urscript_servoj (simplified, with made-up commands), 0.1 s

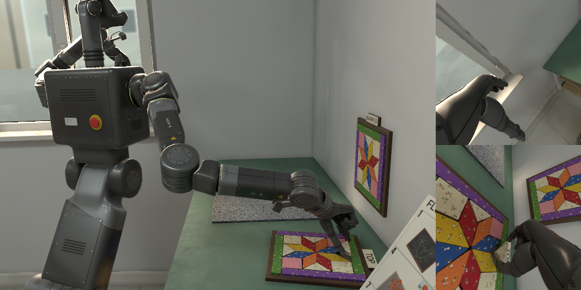R joints -53 30 71 72 92 -44 -85, -27 -783 45, -3 -45 -89, 98 -18 5, 31, tips 15 13 125, 15 76 126, 6 43 71, -10 41 63, -21 39 57. L joints 103 50 -57 119 83 -109 64, 386 198 479, 0 0 -100, -100 0 0, 96, tips 15 12 123, 21 -106 124, 4 -106 125, -13 -107 122, -28 -104 102. Torso joints 366. Base. Camera -929 -822 527, 89 39 -23, 39 -92 -4
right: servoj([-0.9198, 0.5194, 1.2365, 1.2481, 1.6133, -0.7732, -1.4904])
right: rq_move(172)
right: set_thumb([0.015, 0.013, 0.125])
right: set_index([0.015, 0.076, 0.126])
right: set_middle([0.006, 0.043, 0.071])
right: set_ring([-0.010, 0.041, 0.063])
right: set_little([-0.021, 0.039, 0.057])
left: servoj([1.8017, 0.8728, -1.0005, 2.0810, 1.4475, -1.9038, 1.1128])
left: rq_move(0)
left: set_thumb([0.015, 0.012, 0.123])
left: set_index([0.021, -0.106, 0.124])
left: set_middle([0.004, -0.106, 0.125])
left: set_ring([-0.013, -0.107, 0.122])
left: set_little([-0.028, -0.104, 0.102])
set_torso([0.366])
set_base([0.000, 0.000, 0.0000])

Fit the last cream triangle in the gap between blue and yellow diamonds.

right: servoj([-0.9000, 0.5201, 1.2376, 1.2223, 1.6159, -0.7877, -1.5297])
right: rq_move(210)
right: set_thumb([0.015, 0.017, 0.125])
right: set_index([0.015, 0.073, 0.126])
left: servoj([1.7998, 0.8748, -1.0007, 2.0832, 1.4471, -1.9028, 1.1130])
set_base([0.000, 0.000, -0.0002])
